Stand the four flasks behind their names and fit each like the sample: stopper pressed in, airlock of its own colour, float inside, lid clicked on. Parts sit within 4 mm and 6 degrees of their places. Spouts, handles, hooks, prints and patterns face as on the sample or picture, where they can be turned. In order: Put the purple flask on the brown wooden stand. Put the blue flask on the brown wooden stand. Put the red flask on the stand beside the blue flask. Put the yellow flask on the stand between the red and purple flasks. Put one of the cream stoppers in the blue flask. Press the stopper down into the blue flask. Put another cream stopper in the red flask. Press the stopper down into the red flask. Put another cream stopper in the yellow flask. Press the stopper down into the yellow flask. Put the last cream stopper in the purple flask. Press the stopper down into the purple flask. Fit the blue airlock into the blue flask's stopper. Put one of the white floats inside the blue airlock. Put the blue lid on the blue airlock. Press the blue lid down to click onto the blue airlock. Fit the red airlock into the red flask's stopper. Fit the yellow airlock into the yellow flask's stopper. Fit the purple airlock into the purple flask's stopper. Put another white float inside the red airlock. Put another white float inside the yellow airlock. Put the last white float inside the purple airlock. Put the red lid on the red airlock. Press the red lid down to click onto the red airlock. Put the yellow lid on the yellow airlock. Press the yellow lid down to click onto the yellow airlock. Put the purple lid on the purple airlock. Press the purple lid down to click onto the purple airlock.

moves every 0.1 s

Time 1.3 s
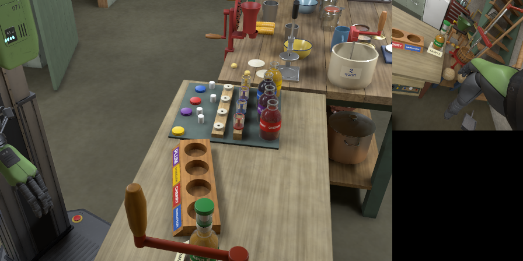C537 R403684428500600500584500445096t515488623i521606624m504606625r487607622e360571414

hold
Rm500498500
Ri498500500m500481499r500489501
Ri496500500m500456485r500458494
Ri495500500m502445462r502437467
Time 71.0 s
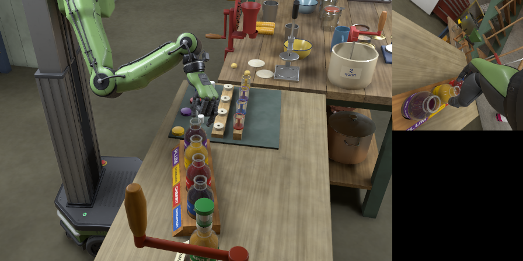C537 R505691520479596480568500426033t515514625i516579626m506544571r490540563e431673542

R516511548507488494500i499500500m500499504
R516515548507487494500r500500502
R516519547507486494500
R515523546507487495500
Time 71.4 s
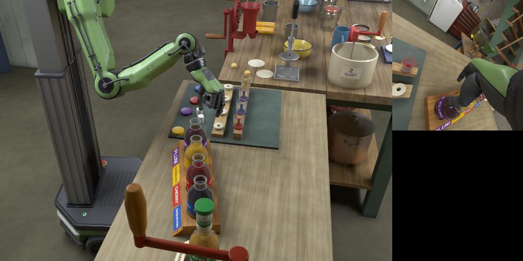C537 R511697538489598486579500439033t515514625i515579626m506543574r490540566e431681553

R515527545507487495500
R515530543507488495500
R514532541507489496500
R513532539507490497500
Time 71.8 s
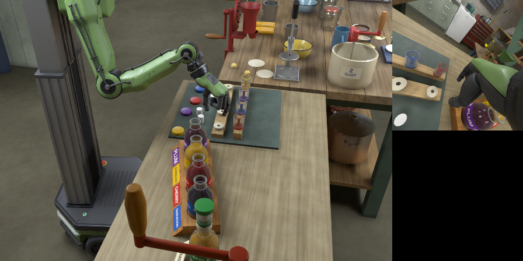C537 R518710558497600496590500455033t515514625i515579626m506543574r490540566e428688566

R510531530505493497500
R507528519503495498500
R503519509502497499500
R501510504
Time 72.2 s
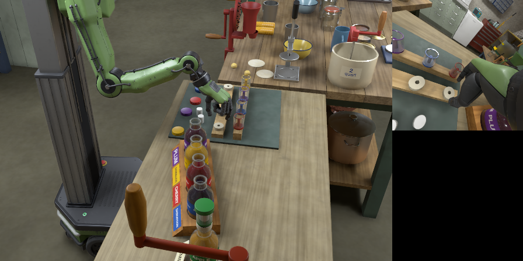C537 R520720565500600500592500461033t515514625i515579626m506543574r490540566e427691574

hold
R500501500
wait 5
R500500499
hold
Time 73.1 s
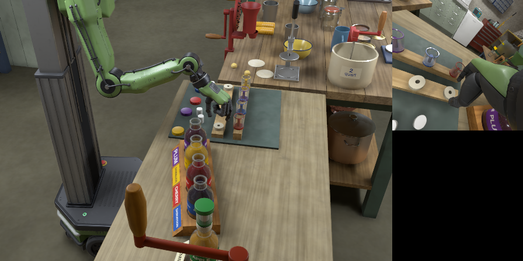C537 R520721565500600500592500461033t515514625i515579626m506543574r490540566e426691574

R500500500500500500500
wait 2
R500509499t500503500i500497500
R500519499500499500500t500507499i501493499m500500499r500500499
R500523499t500503500i500497500m500500501r499500500
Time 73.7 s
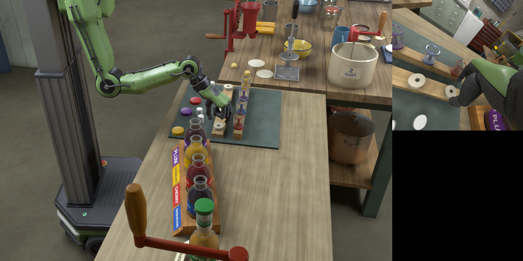C537 R520725565500600500592500462028t515517625i515576626m506543574r490540566e425692574

R500520500500499500500t500507499i500493499m500500499r500500499
R500513500500499500500t500504500i500496500m500500501r500500501
R500507500i500495500
Rt500503500i500496500
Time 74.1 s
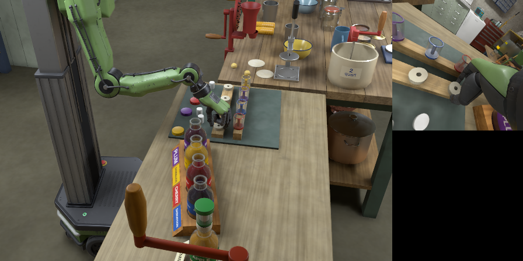C537 R520731565500600500593500463020t515522624i515571625m506543574r490540566e424692575

Rt500504500i500499500
R500501500t500503499i500497499r500500499
Rt500508498i501492498m500500498r500500497
Rt501512497i502486496m500500497
Rt501513498i502487497m500500497r500500497
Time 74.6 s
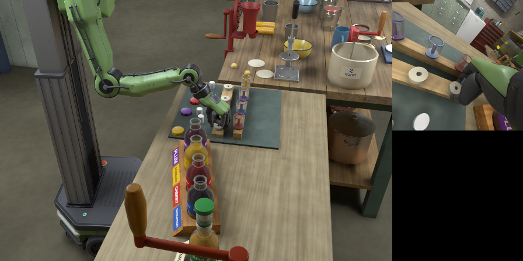C537 R520731565500600500593500463018t515523624i515569625m507543573r490540564e424692575

R500497500m500500497r500500497
R500484499500502500500m500500497r500500497
R500471494500504500500i501487497m500500497r500500497
R500468479500510500500t501512497m500500497r500501497
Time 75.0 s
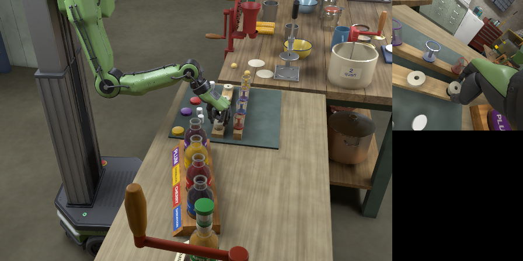C537 R520725564500600500592500460017t515524624i516569625m507543569r490540560e425691573

R500473464500515500500
R500477457500518500500m500500497r500501497
R499479456500519500500
R499479457500519500500
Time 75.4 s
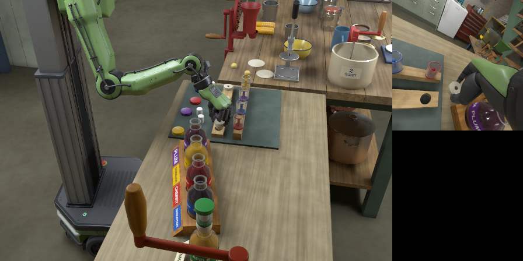C537 R520715547500600500579500439017t515524624i515569625m507543565r490541557e429687562

R499479458500519500500t501513497m500501498r500501499
R499479457500519500500
R498480457500519500500
R498480456500519500500
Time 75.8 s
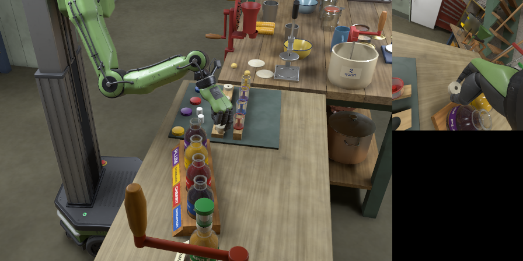C537 R520707530500600500559500419018t515524624i515569625m507544564r490542556e434680553

R498479455500519500500
R499477453500519500500
R498476452500519500500
R497476449499517500500
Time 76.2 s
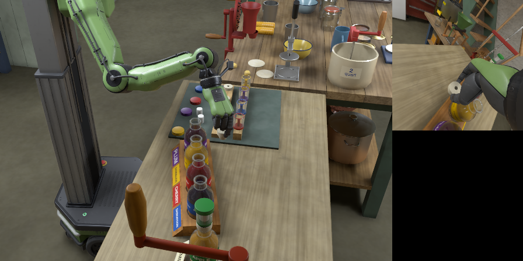C537 R521697510500600500533500406018t515524624i515569625m507544563r490542556e441670545

R496477448499515500500
R493478447500514500500
R489480447500514500500
R484485448499513500500
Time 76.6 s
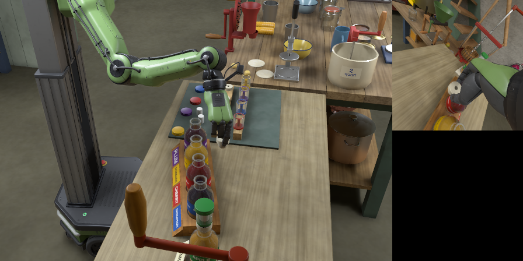C537 R518688488500600500512500401018t515524624i515569625m507544563r490542556e447658537

R478490449499513500500
R473495451499514500500
R470499455500514500500
R474507465500510500500
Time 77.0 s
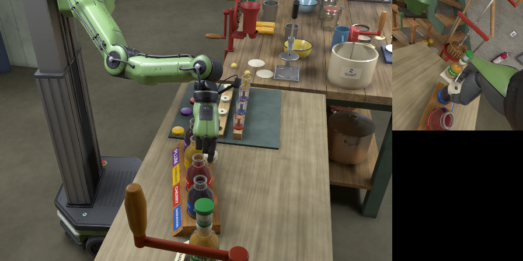C537 R508686467500600501492501400018t515524624i515569625m507544563r490542556e447649531

R482513476499506500500
R491512489
R497505497
hold
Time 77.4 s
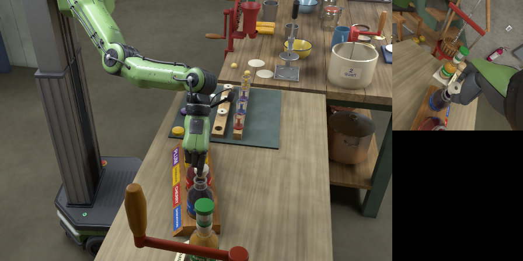C537 R503690460500600500487500401018t515524624i515569625m507544563r490542556e446647529

R500500501
hold
hold
hold
R499503501500501500500
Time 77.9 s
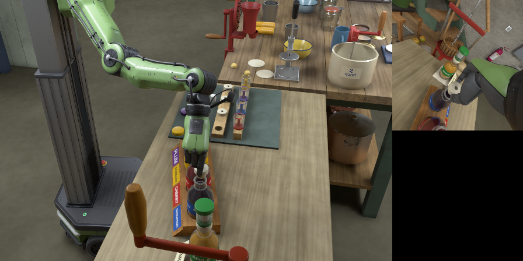C537 R503690460500600500487500401018t515524624i515569625m507544563r490542556e446648529

R498505501
R498506501
R499505501
R500507501
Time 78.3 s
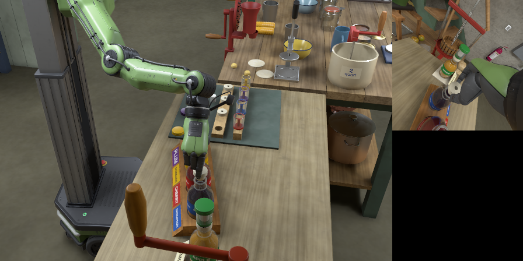C537 R503693460500600500486500401018t515524624i515569625m507544563r490542556e446649529

R500508500
R500509500500499500500
R500509500
hold
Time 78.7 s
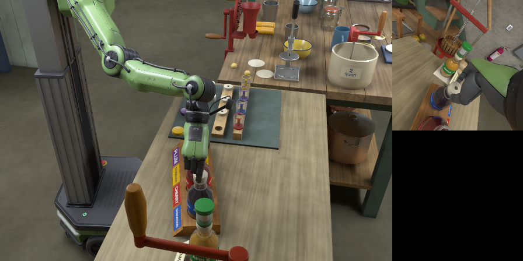C537 R503696460500600500487500401018t515524624i515569625m507544563r490542556e446650530

hold
hold
R500500501t501510498i501491498m500501499r500501500
R500501501t500503499i500497499m500501500r500501500
Rt500499500i500501500m500499500r500499500
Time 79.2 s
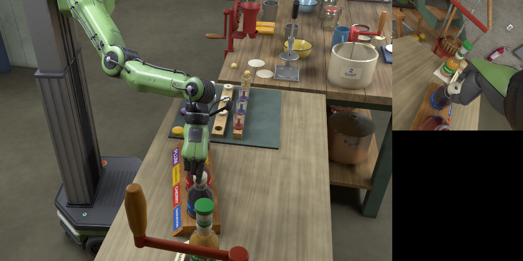C537 R503697460500600500487500401019t515523624i515570625m507545563r490543556e446650530

R500499500t500498500i500502500m500499501r500499500
R500495500t500497500i500503500
R500491500500501500500t500496500i500504500
R500489500t500495500i500505500m500500505r500499504
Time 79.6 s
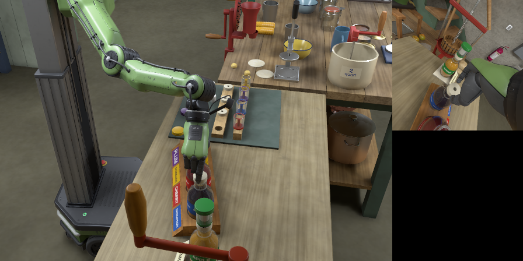C537 R503695460500600500486500401025t515519624i515574625m507544564r490542556e446649530

R500490502500501500500t500498500i500502500m500500506r500499505
R502492510500502500500m500499507r500499505
R504495517500502500500m500500506r500499506
R504499517r500499505
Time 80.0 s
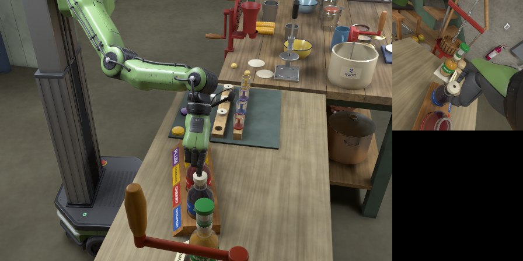C537 R504692465500600500484500401026t515518624i515575625m507543573r490540564e445650530

R503501513500501500500
R502505507
R501508502
R500511499500499500500
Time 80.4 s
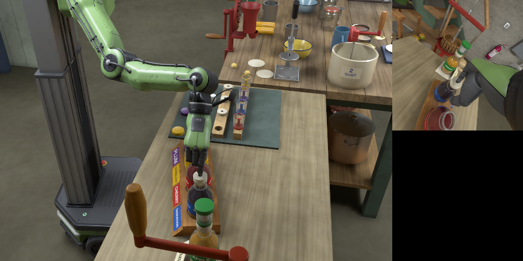C537 R504694467500600500484500401026t515518624i515575625m507544574r490540566e445653531

R500514499500498500500
R500516499500498500500i500501501
R501520499501498501500
R501521499i501503501
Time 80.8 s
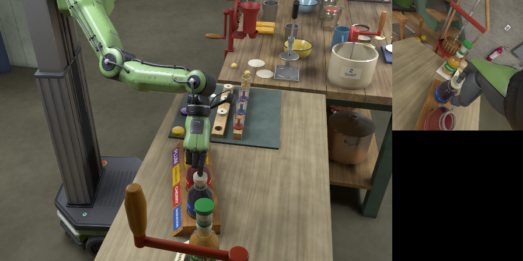C537 R504696467501600498486498401025t515518624i515573625m507544574r490540566e444654531

hold
R502519498503500502500
R502519498i501505502
R502518498
R502511498504501502500i500506502
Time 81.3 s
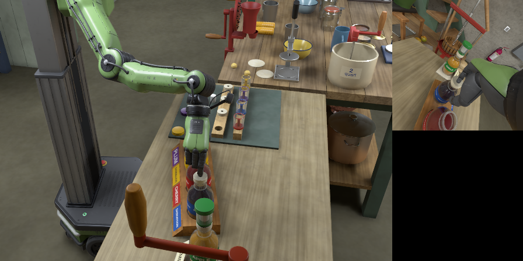C537 R504696467501600497487497401025t515518624i515573625m507544574r490540566e443654531

R502503498504502501500
R502495498503503501500i500507502
R502487500
R502481507501502500500i500506501
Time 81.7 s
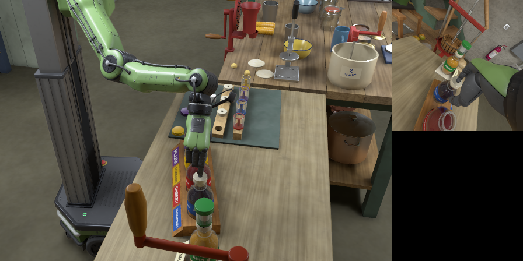C537 R504694467500600499484499401028t515518624i516578627m507544574r490540566e444653531

R504481517t500497500i500503499
R507492533501499500500t500496501i499501499
R509504546501497500500t500497500i499499499
R510510553500493500500
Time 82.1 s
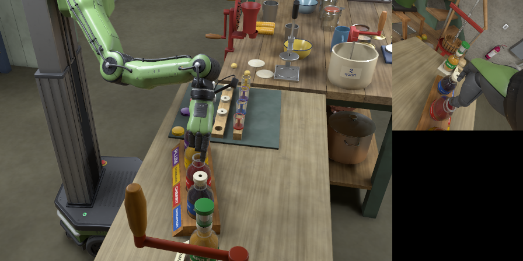C537 R507690480500600500485500401032t515515625i515580626m507544574r490540566e443657533

R510511554500488500500
R509511552501484501500
R509510549501482501500
R509509545501482500500
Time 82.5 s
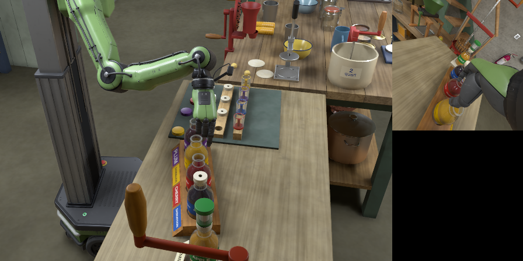C537 R510694501499600500506500400032t515515624i515580626m507544574r490540566e438667539

R509509542500482500500
R509508539500481500500
R508508538500481500500
R508507537501482500500
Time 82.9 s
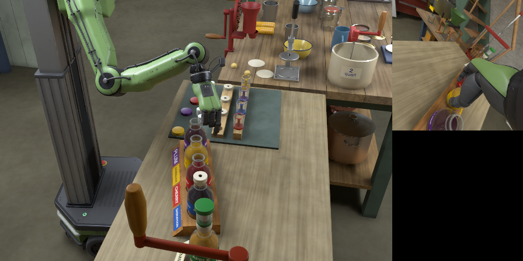C537 R513697518500600499533499406032t515515624i515579626m507544574r490540566e434674545

R508507537501482500500
R508508537500481500500
R507508537500481500500
R507507537500482500500
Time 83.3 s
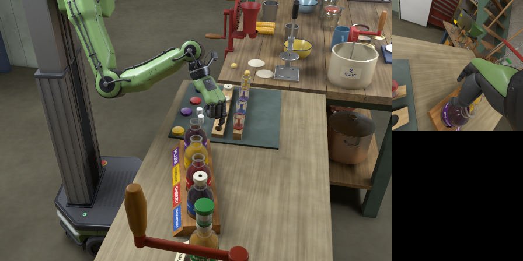C537 R515700533500600500557500418032t515515624i515580626m507544574r490540566e432680552

R508507538500482500500
R508508538500481500500
R507508539500482500500
R507508540501482500500
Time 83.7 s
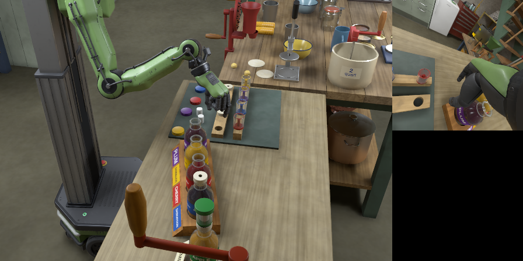C537 R518703549500600500577500437032t515515624i515579626m507544574r490540566e431685561

R508508541500482500500
R508508542500481500500
R508509543500481500500
R508509544500482500500
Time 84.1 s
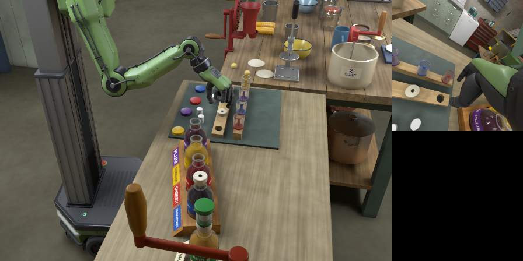C537 R521707566500600500592500460032t515515624i515580626m507544574r490540566e432689573

R508510544501482500500
R508513544500482500500
R507518542500483500500
R505524530500488500500
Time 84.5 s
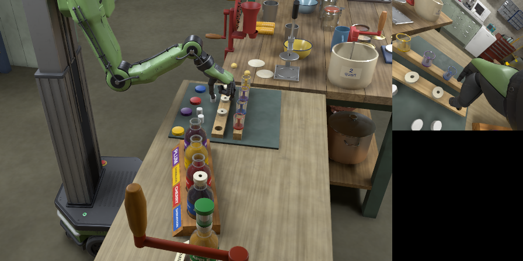C537 R524712584500600499599500486032t515515624i515580626m507544574r490540566e432692587

R503527517501494500500
R501521507
R500511502
R500504501
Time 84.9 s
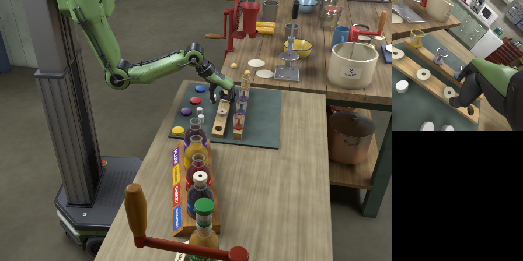C537 R525721589500600500600501491032t515515624i515579626m507544574r490540566e431693591

hold
hold
hold
R500509500t500503501i500497500
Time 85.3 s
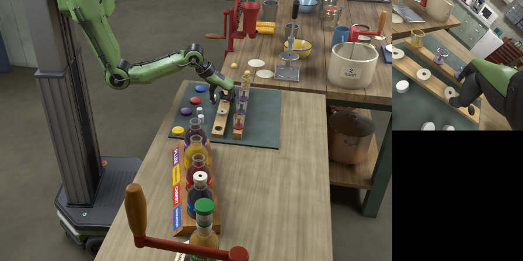C537 R525721589500600500600500491032t515515624i515580626m507544574r490540566e430693591

R500519500t500505500i501495499
R499522500500499500500t500502500i500497500
R500519500t500505499i500495499
R500513500t500502500i500497500
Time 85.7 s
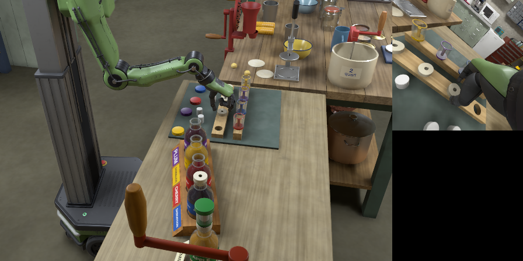C537 R525729589500600500600500491026t515519624i515575625m507544574r490540566e429693591

R500507500t500504500i500495500
R500503500t500503500
Rt500504500i500496500
R499501500500500500500t500499500i500499500
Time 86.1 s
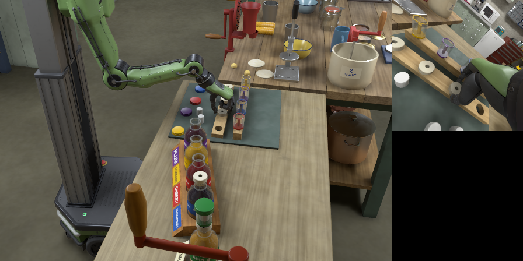C537 R525731589500600500600500492021t515522624i515571625m507544574r490540566e428693591

Rt500505499i501494499
Rt501510498i502489498m500500497r500500497
Rt501514497i502487497
R500497500m500500497r500500497
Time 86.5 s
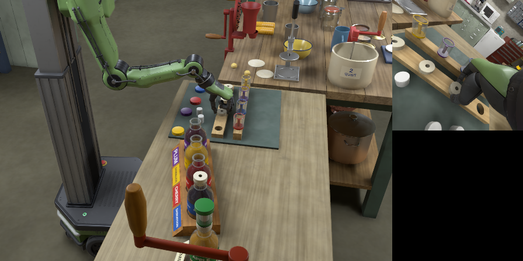C537 R525731589500600500600500491019t515523624i516569625m507544571r490540563e428693591

R500485499t501514497i501487497m500500497r500500497
R500472495500502500500m500500497
R496466482500507500500m500500497r500500497
R493465468500513500500m500500497r500501497
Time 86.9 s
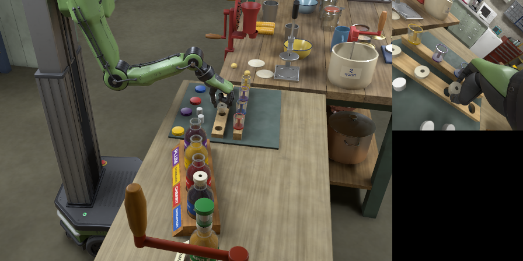C537 R524722586500600500599500487018t515523624i515569625m507544568r490540560e429693588

R491466460500516500500
R491468459500518500500m500500497r500501498
R491471460500518500500
R492472461500518500500
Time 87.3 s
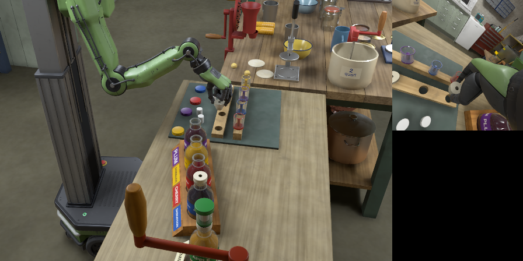C537 R521710571500600500594500466018t515523624i515569625m507544565r490541557e430690575

R492473463500518500500m500501498r500501499
R492474464500518501500
R492476465500518501500
R492477466500518500500
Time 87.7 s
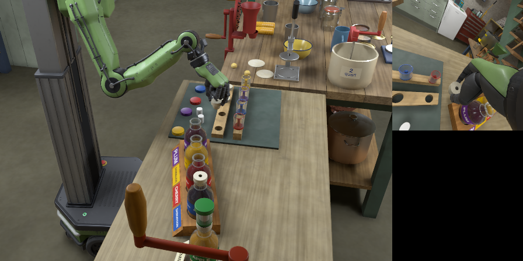C537 R517697554500600500580500439019t515523624i515569625m507545563r490542556e433685563

R492480467500518500500
R493482467500518500500
R492485467500518500500
R492487468500518500500
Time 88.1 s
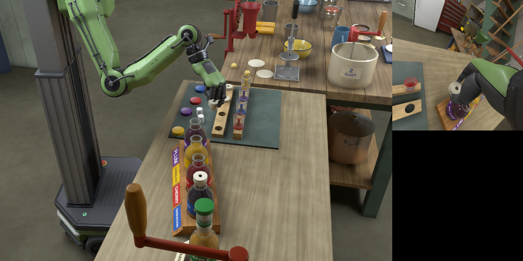C537 R515690540500600500560500420019t515523624i515569625m507545563r490542556e436680553

R492489468500518501500
R493491468500518501500
R492493467499518500500
R492495467499518500500
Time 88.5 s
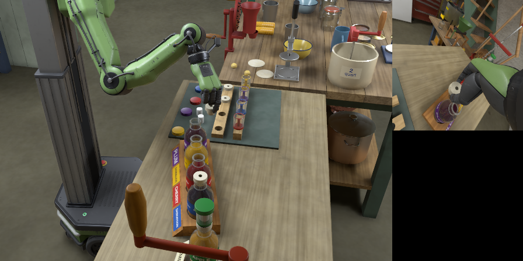C537 R512686527500600500537500407019t515523624i515569625m507545563r490542556e437674546

R492496467500518500500
R492498467500518500500
R491499465499518500500
R491500464499518500500
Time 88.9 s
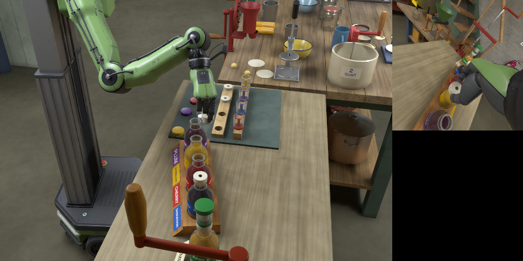C537 R509685512500600500511500401019t515523624i515569625m507545563r490542556e438668540

R490501462500518500500
R490501460500518500500
R490501457500517500500
R489501455499516500500
